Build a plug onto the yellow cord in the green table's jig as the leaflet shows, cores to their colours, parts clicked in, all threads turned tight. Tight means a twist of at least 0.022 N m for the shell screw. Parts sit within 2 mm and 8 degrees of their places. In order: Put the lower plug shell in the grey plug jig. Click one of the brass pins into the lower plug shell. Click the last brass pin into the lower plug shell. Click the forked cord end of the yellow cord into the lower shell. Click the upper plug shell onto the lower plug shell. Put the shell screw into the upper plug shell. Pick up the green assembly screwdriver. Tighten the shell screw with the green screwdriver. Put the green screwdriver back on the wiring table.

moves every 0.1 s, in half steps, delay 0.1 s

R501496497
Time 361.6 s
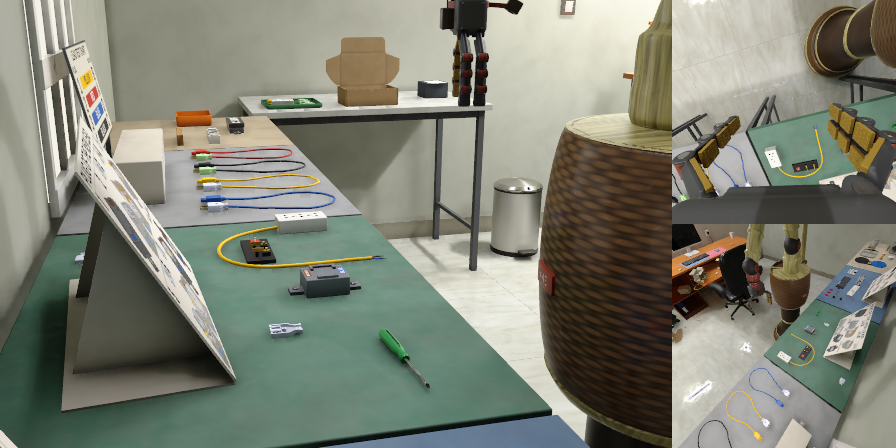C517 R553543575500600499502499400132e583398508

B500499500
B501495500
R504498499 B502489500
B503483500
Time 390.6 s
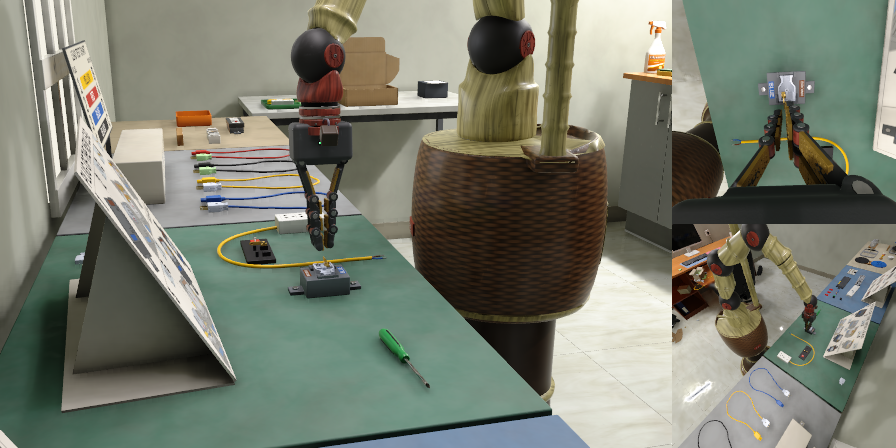C517 R491588519502600492403500476005e535436572

hold
hold
hold
R503502501496500499500
R501508504490498497500
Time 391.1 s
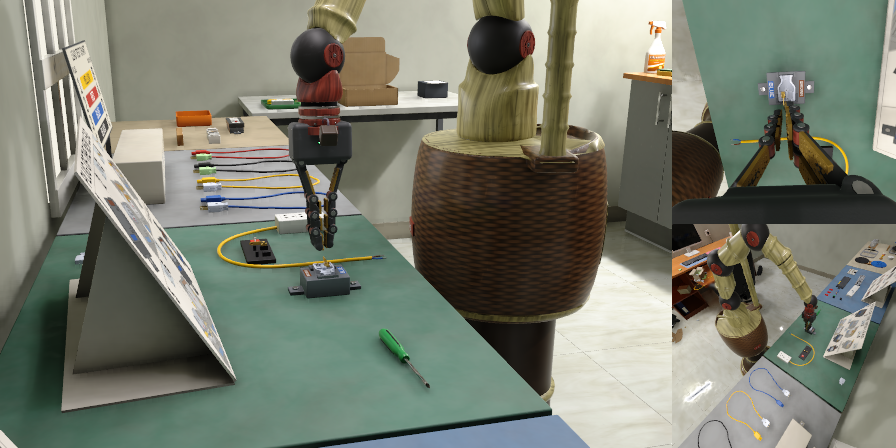C517 R491588519502600492403500476005e535436572

R502512506486498496500
R500512506487498498500
R501512504
R501510502
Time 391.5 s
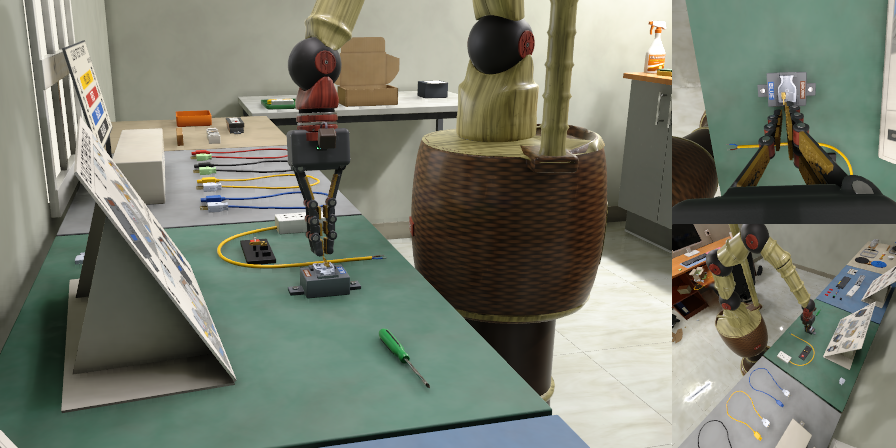C517 R491591520504599484403500475005e533437574

R503508501
R501506502
hold
hold
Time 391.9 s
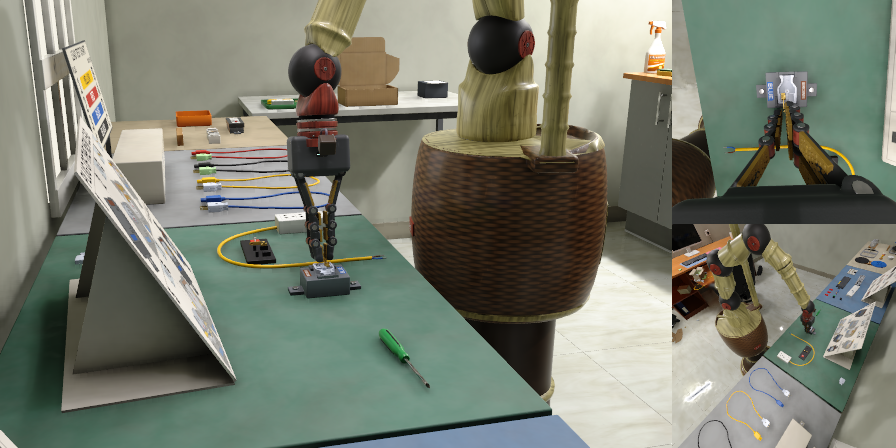C517 R490594520504599484403500475005e532439573

hold
R503498501500498500495
R503498501
hold
hold
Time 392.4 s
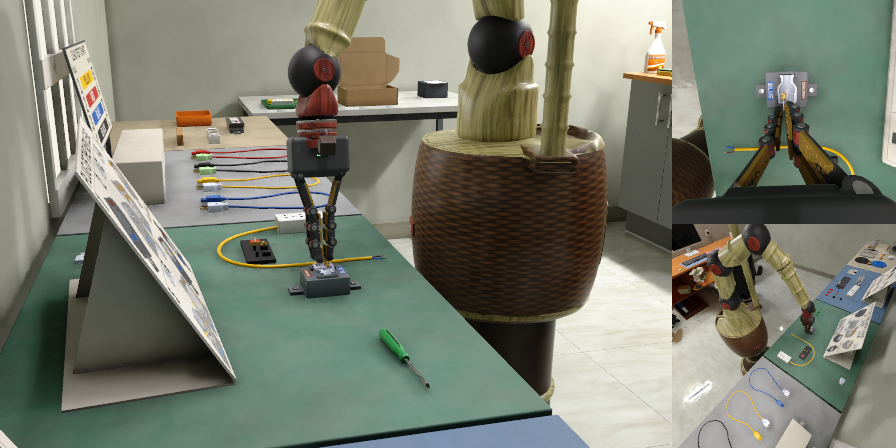C517 R490594520504599484403500474005e532439573

hold
hold
hold
hold
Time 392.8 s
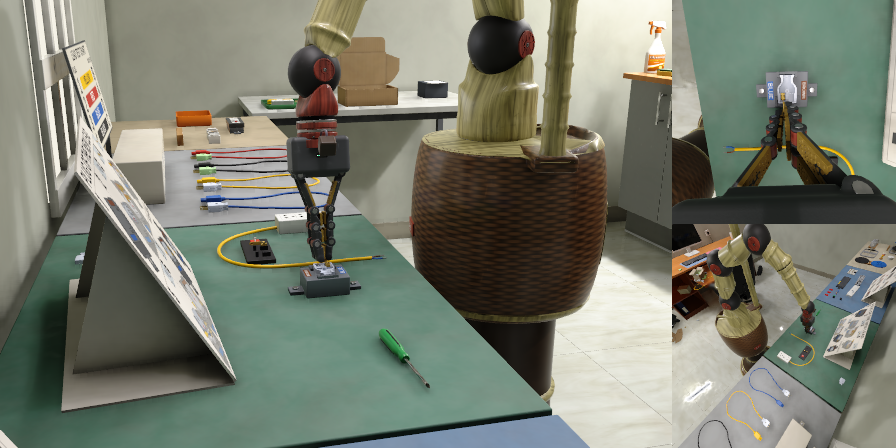C517 R491594520504599484403500474000e532439573

hold
hold
R501496504498502501500
R501496504498504501500
R502496506500504500500
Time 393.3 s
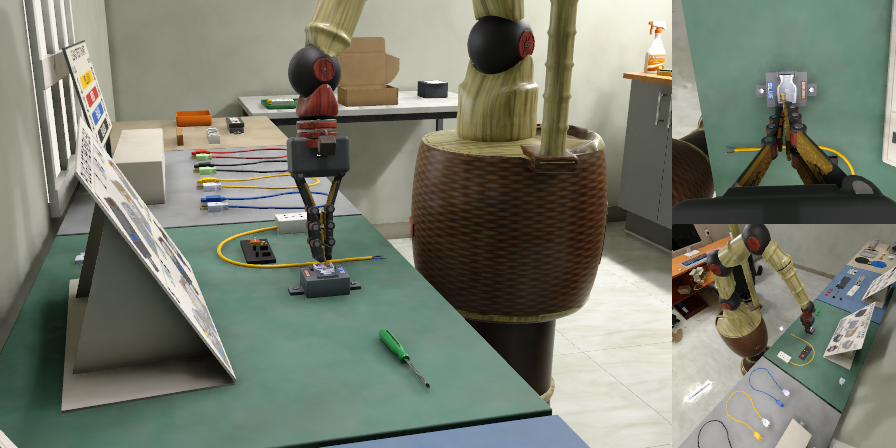C517 R490594520504598483403500475000e532439573

R503494503503504501500
R503494501509502501500
R504494499516502503500
R504494499518500504500
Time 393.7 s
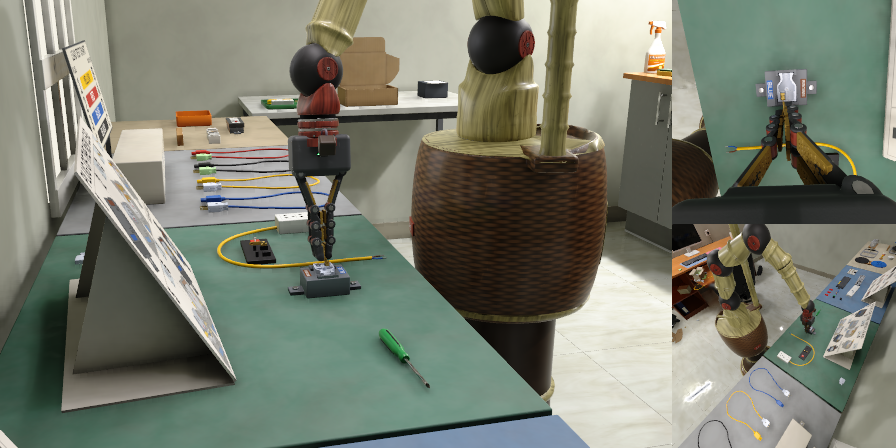C517 R491593520503599487403500477000e532439573

R502494499517500505500
R503494501510500503500
hold
hold
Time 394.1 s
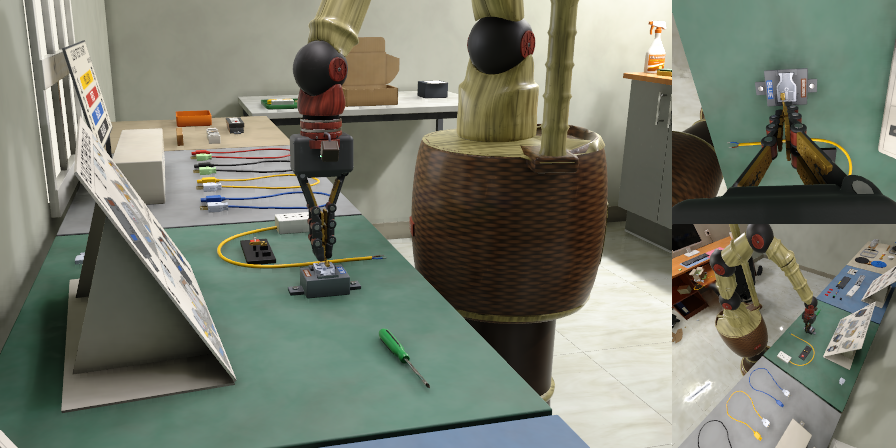C517 R491593520501600496403500477000e533439569

hold
R501498502
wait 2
R503496501500500500510
hold
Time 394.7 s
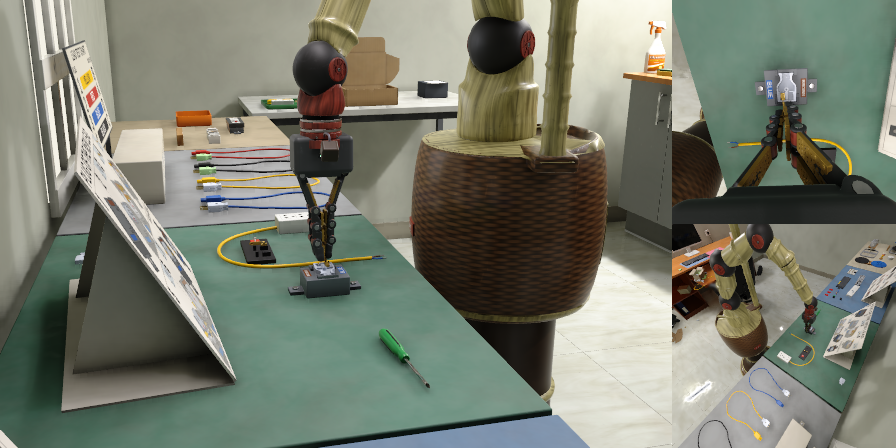C517 R491593520501600496403500477000e533439569

R503492501
R501482504
R501474504501500502505
R501472502
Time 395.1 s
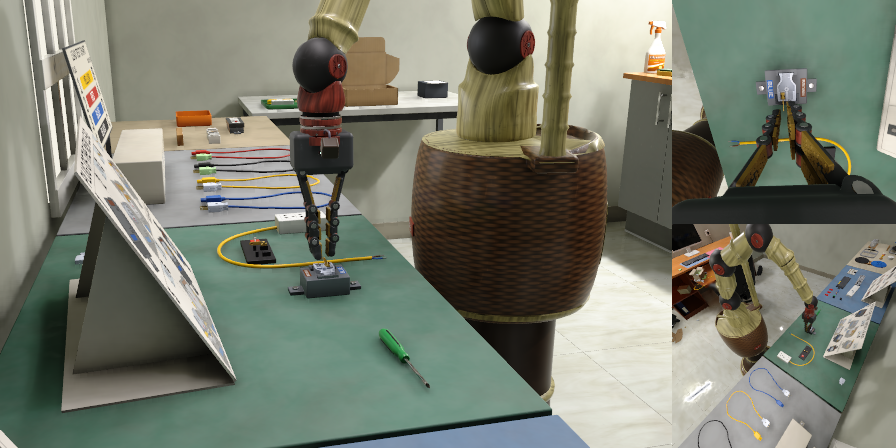C517 R491591520501600496403500477015e534438569

R503478501
hold
hold
hold
